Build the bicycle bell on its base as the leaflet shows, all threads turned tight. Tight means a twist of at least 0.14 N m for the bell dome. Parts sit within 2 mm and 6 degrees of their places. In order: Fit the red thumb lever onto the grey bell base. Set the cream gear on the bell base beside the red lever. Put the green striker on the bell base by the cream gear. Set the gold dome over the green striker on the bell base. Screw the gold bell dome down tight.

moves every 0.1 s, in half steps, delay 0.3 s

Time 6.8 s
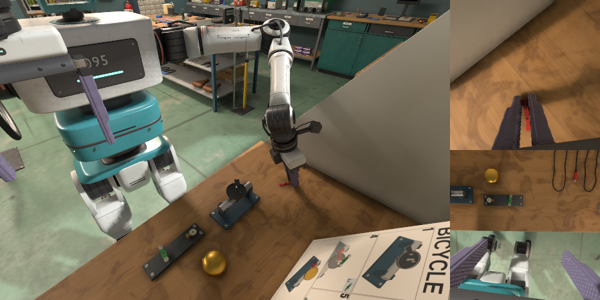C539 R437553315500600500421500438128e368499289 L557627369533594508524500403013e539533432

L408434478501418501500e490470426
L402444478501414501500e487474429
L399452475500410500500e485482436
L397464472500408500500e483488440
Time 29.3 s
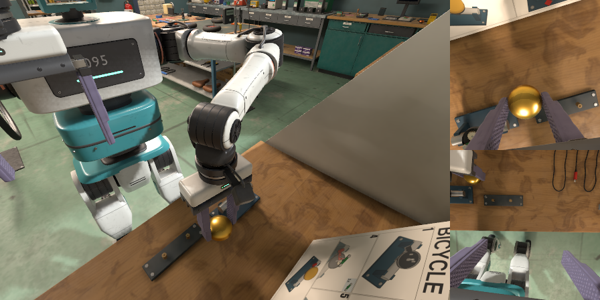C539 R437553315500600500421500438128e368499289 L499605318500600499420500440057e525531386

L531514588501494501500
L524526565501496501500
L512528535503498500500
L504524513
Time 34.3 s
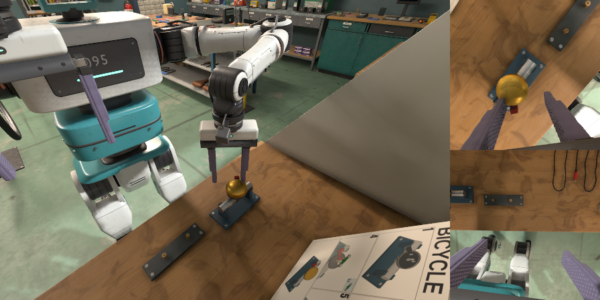C539 R437553315500600500421500438128e368499289 L505605348501600499400501496066e537530415

L446510482500494503500
L444510510500492503500e494496484
L457510536498492504500
L473510557501492504500
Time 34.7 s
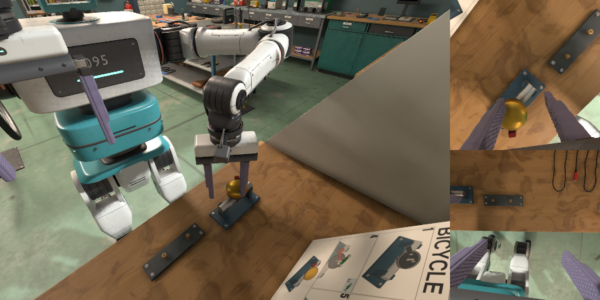C539 R437553315500600500421500438128e368499289 L499606338501600500400501490067e534530404

L497510565501490504500
L520508558501490504500
L540510539503490503500
L553510514503490503500
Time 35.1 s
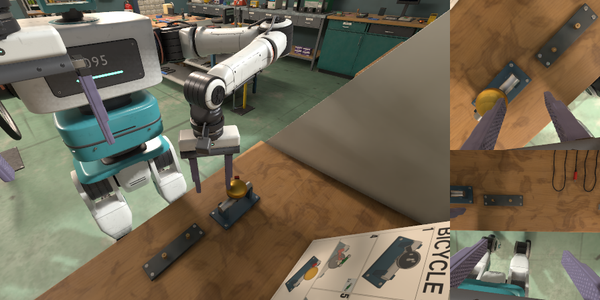C539 R437553315500600500421500438128e368499289 L493606345502600499401502486066e535529406

L553510484503490503500
L546510456503490503500
L522510437501492501500
L498510438501492501500
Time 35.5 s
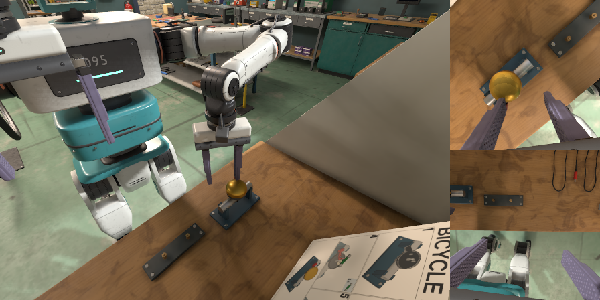C539 R437553316500600500421500438128e368499289 L503606350501600499402501478066e538530416

L471508450500492503500
L451508469498494504500e486498461
L443510500500492503500
L448510526500492503500
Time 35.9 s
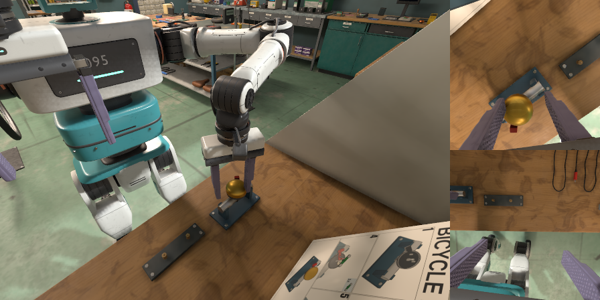C539 R438553315500600500421500438128e368499289 L505606339501600500404501473067e536530408

L462510550498492504500
L483510561498490504500
L510508559501490504500
L532510547503490503500
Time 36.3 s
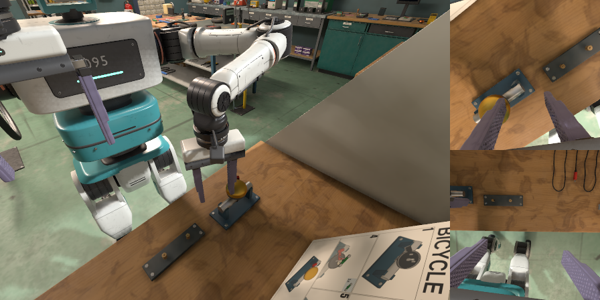C539 R437553315500600500421500438128e368499289 L494606341502600499405501468066e534529404

L550510522503490503500
L558510496503490503500
L553510466501492501500
L537510445501492501500
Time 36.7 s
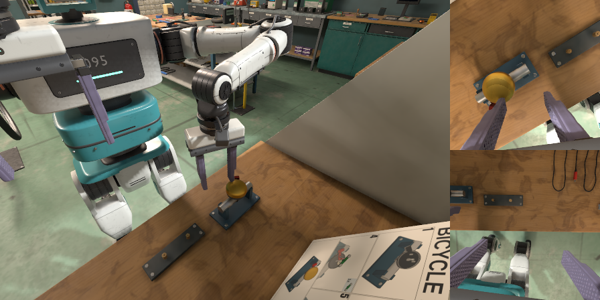C539 R437553315500600500421500438128e368499289 L499606349501600499408501462066e537530414

L512510438500492503500e487498453
L484508444500492503500
L455508462497492503500
L444508486499492501500
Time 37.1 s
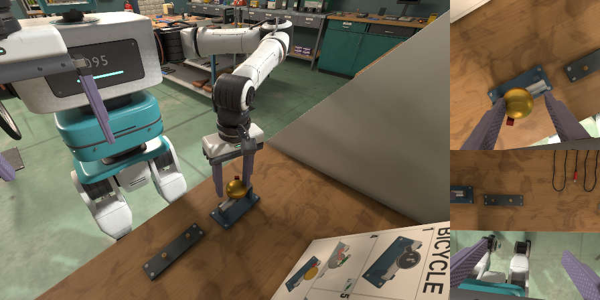C539 R437553315500600500421500438128e368499289 L507606342501600500410501456068e536530411

L445508517500492503500
L454508542498492504500
L476508557498492504500
L495508561501490504500
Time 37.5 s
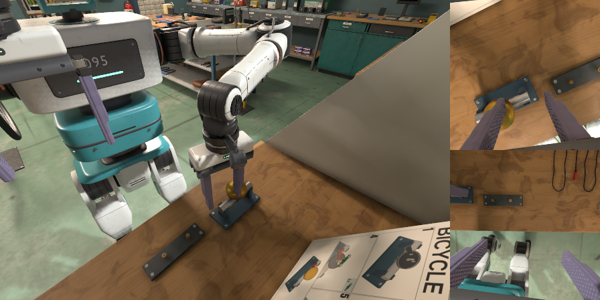C539 R437553315500600500421500438128e368499289 L499606335502600500413502451066e533529401

L523508555503490503500
L546508542503490503500
L567506515503490503500
L575508494504490502500
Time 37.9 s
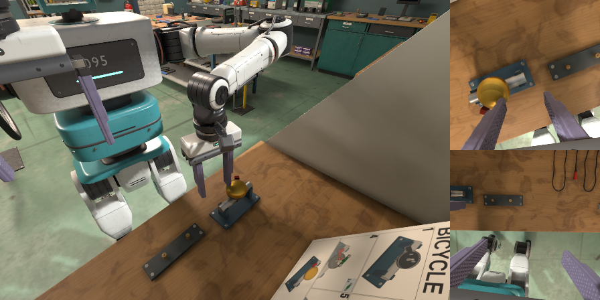C539 R437553315500600500421500438128e368499289 L495606344501600498415500447065e535529407

L552516488
L516520497500498500500
L500516500
hold
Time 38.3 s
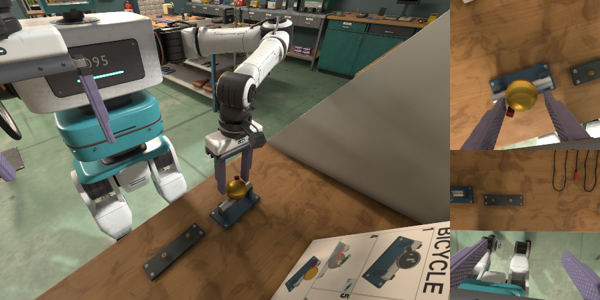C539 R438553315500600500421500438128e368499289 L508607347500600500419500441066e537530415

hold
L500502500500500500460
L500500500500500500460
L500500500500500500460
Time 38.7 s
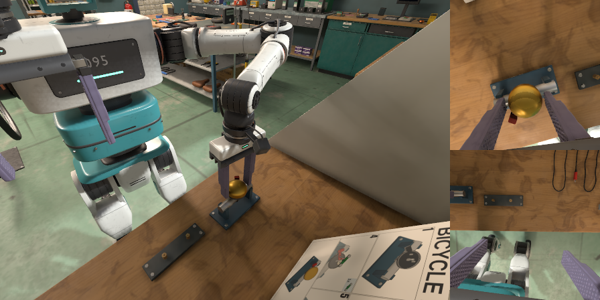C539 R437553315500600500421500438128e368499289 L509610346500600500419500441066e538532415

hold
hold
L500500500500500500460
L500500500500500500490
L500500500500500500490
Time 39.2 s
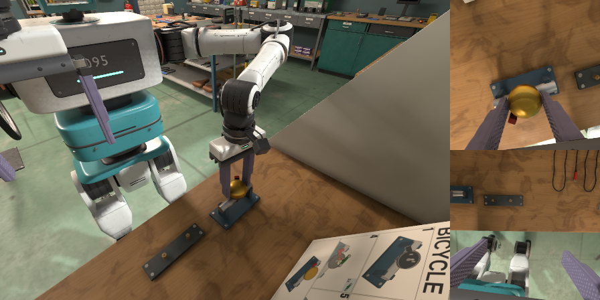C539 R437553315500600500421500438128e368499289 L509610346500600500419500441057e538532415

L500500500500500500490
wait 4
L500500500500520500500
L500500500500542500500e500496500
L500500500500566500500
L500500500500582500500
L500500500500574500500
L500500500500554500500
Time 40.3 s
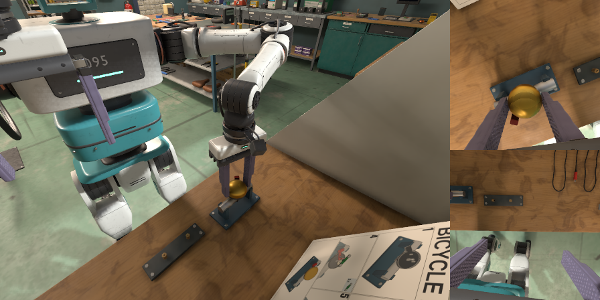C539 R437553315500600500421500438128e368499289 L509610346500600500412500453058e538532415

L500500500500532500500
hold
hold
L500502500500502500510
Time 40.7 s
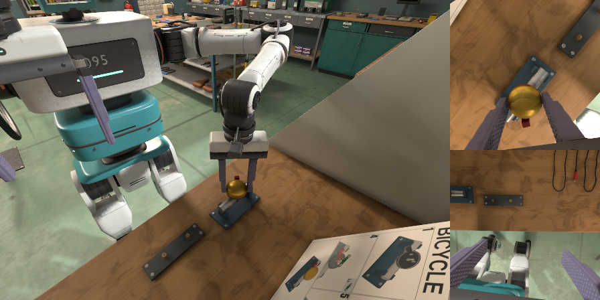C539 R437553315500600500421500438128e368499289 L509610346500600500400500501058e538532415

L500502500500502500509
hold
hold
L500498500
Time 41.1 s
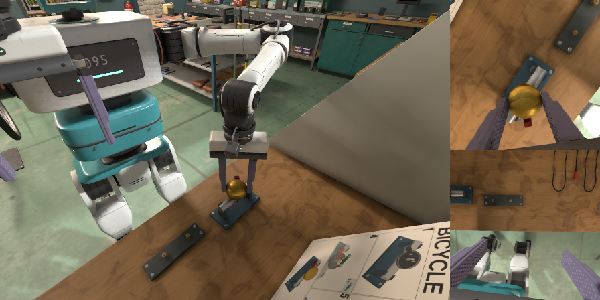C539 R437553315500600500421500438128e368499289 L509610346500600500400500506057e538532415

L500486500
L499470501e500478506
L493446507
L488426514500500500524
